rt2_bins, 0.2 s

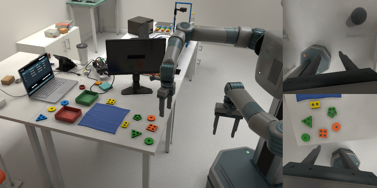R 656 -82 123, -1 0 -100, -69 -73 1, 78. L 417 152 119, 1 0 -100, 90 -43 1, 78. Base. Camera 1010 1003 970, -16 -82 -54, -98 19 0

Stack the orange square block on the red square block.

0 158 129 114 128 128 129 100 128 128 128 128 128 128 100 128 128 128
